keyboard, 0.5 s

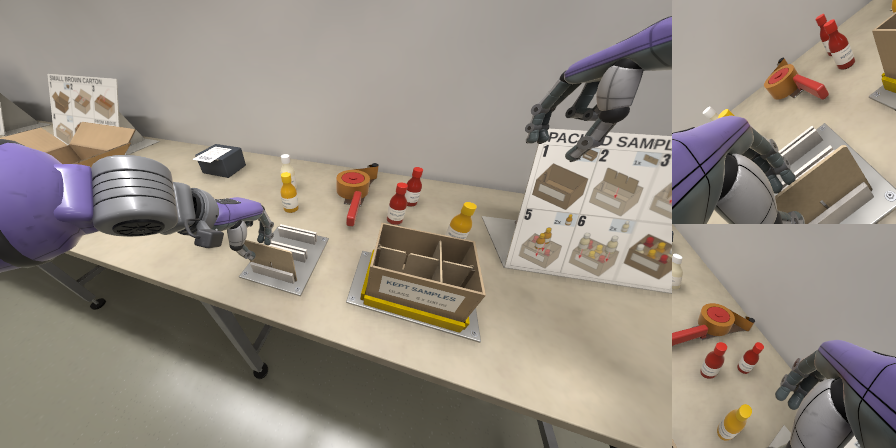R 319 124 321, 0 100 0, -10 0 99, 46, tips 15 16 124, 24 78 125, 6 77 125, -10 40 66. L -156 325 305, 3 100 7, -38 7 -92, 26, tips 15 -26 124, 23 -68 126, 6 -68 125, -10 -41 66. Base. Head -7 41. Camera 417, 0 66 75, 100 0 0

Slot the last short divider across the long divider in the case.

L> x26 thumb 1 -14 -2 index -1 10 0 middle -1 10 0
